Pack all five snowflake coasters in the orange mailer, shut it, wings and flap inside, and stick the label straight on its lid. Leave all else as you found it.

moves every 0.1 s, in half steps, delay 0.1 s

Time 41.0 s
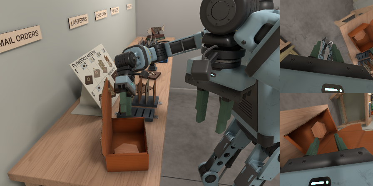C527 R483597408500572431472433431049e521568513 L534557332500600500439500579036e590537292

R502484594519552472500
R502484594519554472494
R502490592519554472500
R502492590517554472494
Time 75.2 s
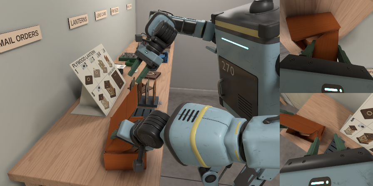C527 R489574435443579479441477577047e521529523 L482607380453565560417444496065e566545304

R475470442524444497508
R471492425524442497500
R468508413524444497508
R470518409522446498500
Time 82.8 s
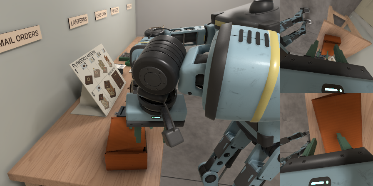C527 R497613403495597474400495498066e516548491 L504573341496594534400497498051e580523298

R502518500 L500500500500500500497
R502516500
R502514500 L500500500500500500497
R502512500
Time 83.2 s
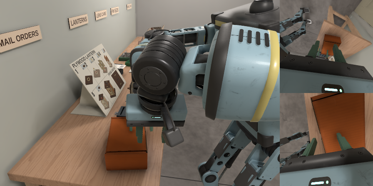C527 R497615403496597474400495498066e516550491 L504573341496594534400497498045e580523298

L500502500500500500497
R502506500
L500500500500500500497
hold
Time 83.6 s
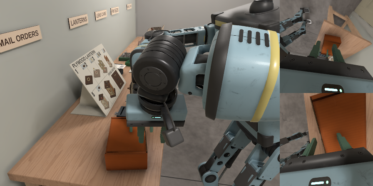C527 R497616403496597474400495498066e516550491 L504573341496594534400497498039e580523298

L500500500500500500497
hold
R502502500 L500500498500500500497
R502480500
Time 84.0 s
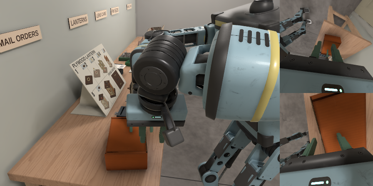C527 R497616403496597474400495498066e516550491 L505573341496594534400497498033e580523298

R502452504
R500428522501500506500
R501422546501500512500
R504424576502500518500e505438578
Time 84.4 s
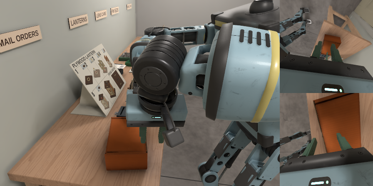C527 R498607405495597474400494498065e515545494 L504573340496594534400497498030e580523298

R505428598503500524500
R502432610503502530500
R497440613503502530500
R484448612504500532500
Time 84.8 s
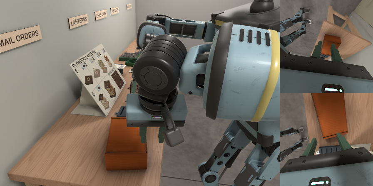C527 R498591424477594476403476498065e518533514 L504573341496594534400497498030e580523298

R472460608504500532500
R468476588503502526500
R469486566502502520500e531496559
R473494545502500516500e523498540
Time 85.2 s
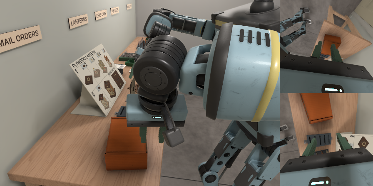C527 R494582447457587478411455499065e526529535 L505573341496594534400497498030e580523298

R474498537502500514500e520504534
R464496552502502518500e529508545
R452496574501502524500e540518556
R445498589501500528500e552522567
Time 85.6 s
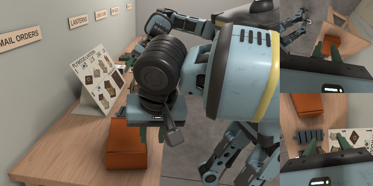C527 R487580457446581479417444498065e532530544 L504573340496594534400497498030e580523298

R444496591501500530500
R452492574501502526500
R466496554502502520500 L500500500
R473496543502502516500
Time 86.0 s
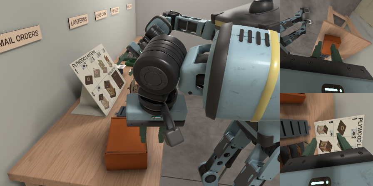C527 R476579476430569480430429498065e543535557 L504573341496594534400497498030e580523298

R473496543502500514496
R461496563500500520500
R449494584501502528490
R439490601502502534500e554518534
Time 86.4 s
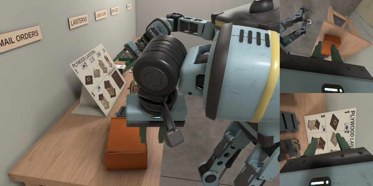C527 R469578487422560481440420497061e550538563 L504573341496594534400497498030e580523298

R437488602502502536488e552514532
R456494573501502526500
R478500537501500512500
R488494519501500508500
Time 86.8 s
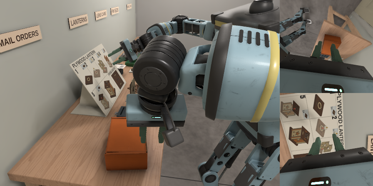C527 R458577507410541483459409496039e560542570 L504573341497594534400497498030e580524298

R490498517501500506500
R490500519499502506500
R488498517499500506500e506510503
R488498517501500506500e508522503
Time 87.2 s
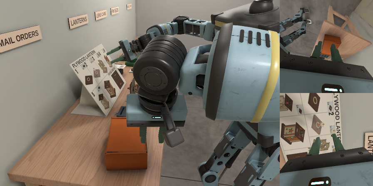C527 R455576511408536483464407496039e562543571 L504573341496594534400497498030e580523298

R488498515501500506500e506528501
R490498515499500506500e508534501
R488500519501500506495e510542501
R489498523501502508500e512542501
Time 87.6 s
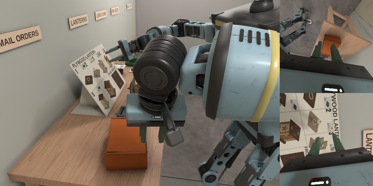C527 R453576514407532483468405496039e563548571 L504573341497594534400497498030e580523298

R487498524499502508500e510540499
R487498524499500508500e512540499
R490496519501500508500e510532499
R495498511e506516499
